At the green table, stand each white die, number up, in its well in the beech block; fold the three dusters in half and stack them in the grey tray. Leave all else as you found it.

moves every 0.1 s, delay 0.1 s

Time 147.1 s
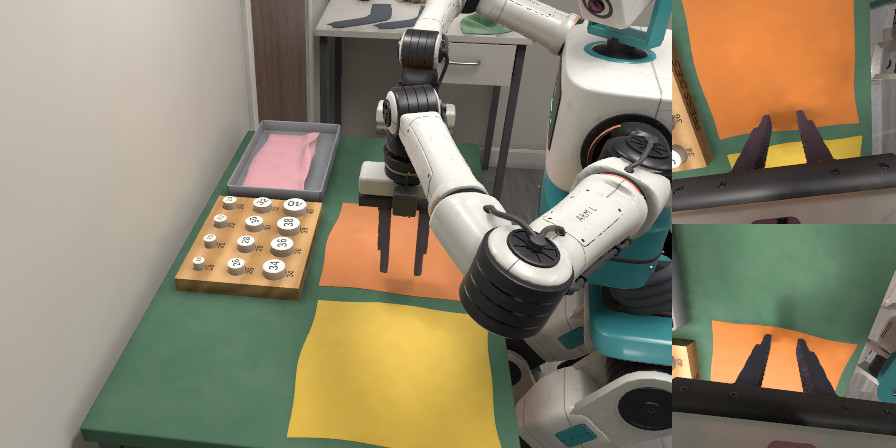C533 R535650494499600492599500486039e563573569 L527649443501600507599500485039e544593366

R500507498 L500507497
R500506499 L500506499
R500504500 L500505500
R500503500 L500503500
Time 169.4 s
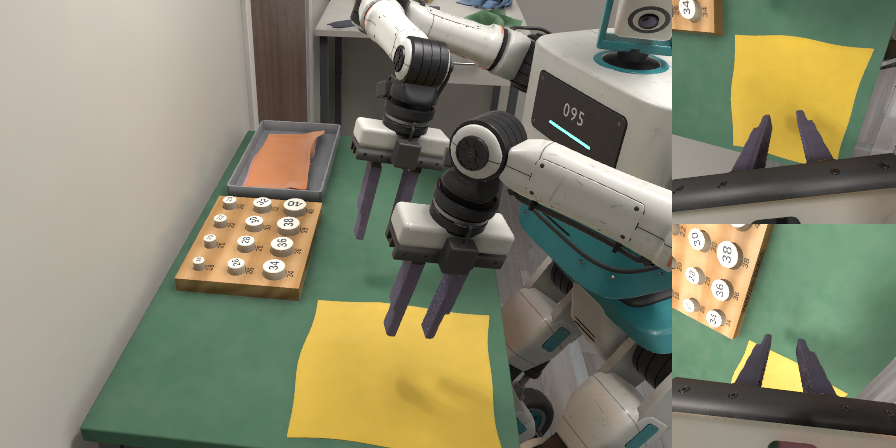C533 R519637445484598490598517511039e520573526 L525637394482598506598517512039e599581348

R514508474500508491500 L499508473500509490500
R511509475500508492500 L496509475500508492500e493501503
R507511477500508493500 L494511477500508493500
R504512478499507494500 L492511478499507494500
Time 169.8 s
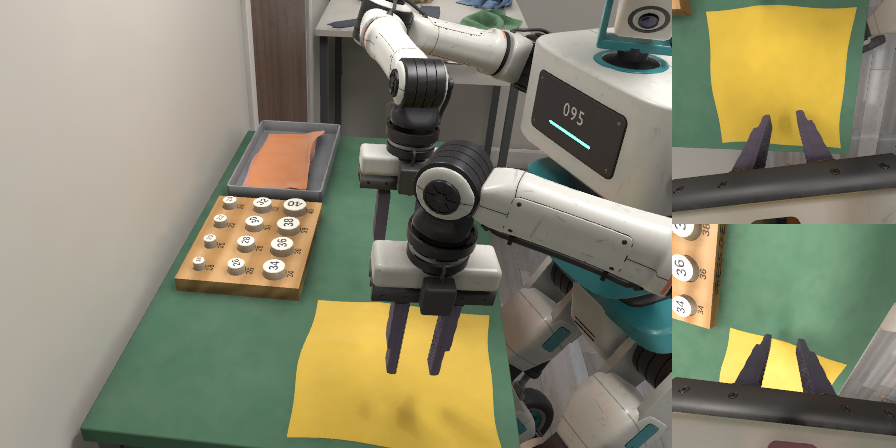C533 R524641434495600493600504499039e521577514 L523641383496600508600504499039e596583349

R503512481499506496500 L491512481499506496500
R503512483499506498500 L492512484499506498500
R503512485499505499500 L494512486499505499500
R502511488500504500500 L495512488499504500500
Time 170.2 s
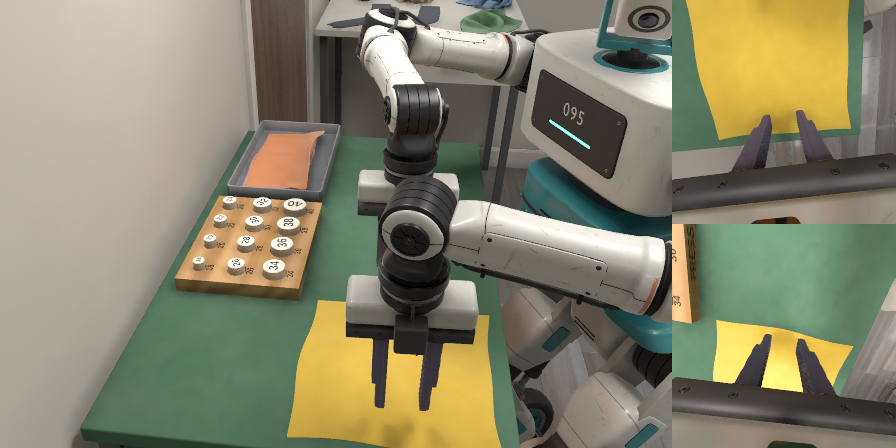C533 R525647426500600492599500490039e522580507 L520646375501600508599499490039e592585351

R501511492 L496511492
R501510495499501500500 L498509495500501501500
R500508498499501500500 L499508498500501501500
R500507500 L500507499
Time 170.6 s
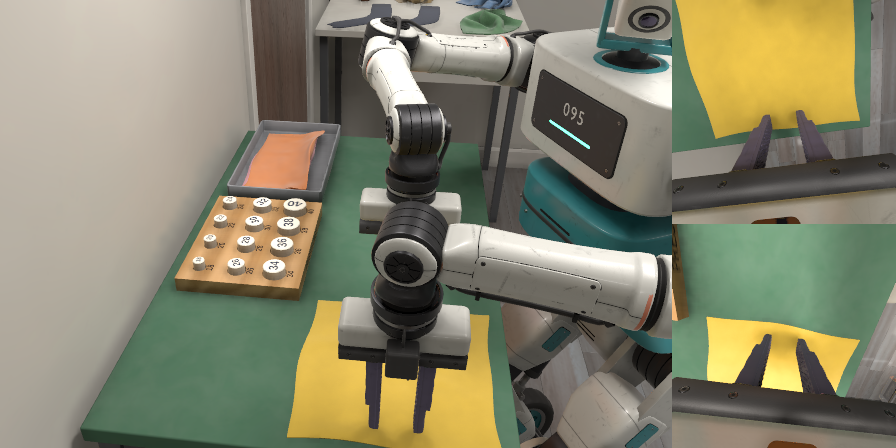C533 R526651424499600492599500487039e523582504 L519651373501600508599500487039e592587351

R500505500 L500505500
R500503500 L500503500
hold
hold
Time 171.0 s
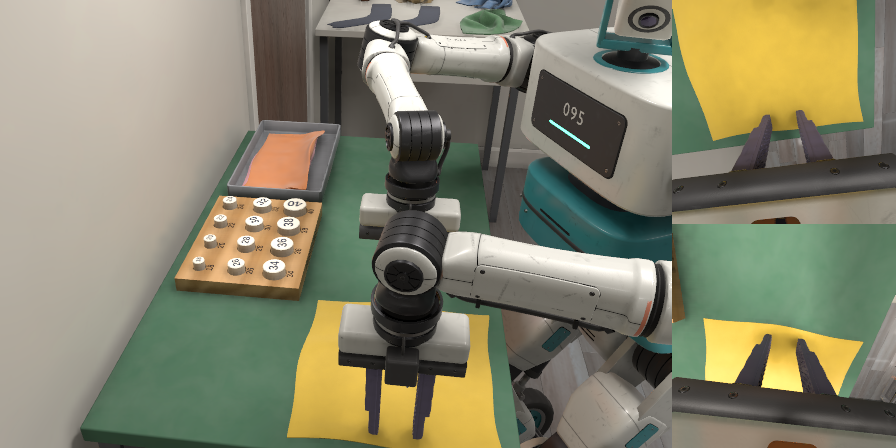C533 R526652424499600492599500487039e523583504 L519652372501600507599500487039e592588351

hold
R500501500 L499501501
R500502500 L499503501
R500504500 L500504500
R500504500 L501504500
R500504499 L500504500
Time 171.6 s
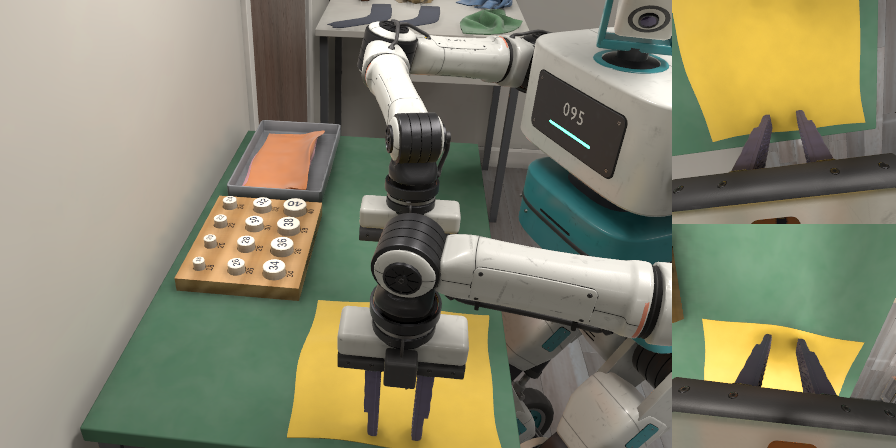C533 R526654424499600492599500487039e523584504 L519653373501600507599500487039e592588351

R500503499 L500504500
R500504499 L500505500
hold
hold
hold
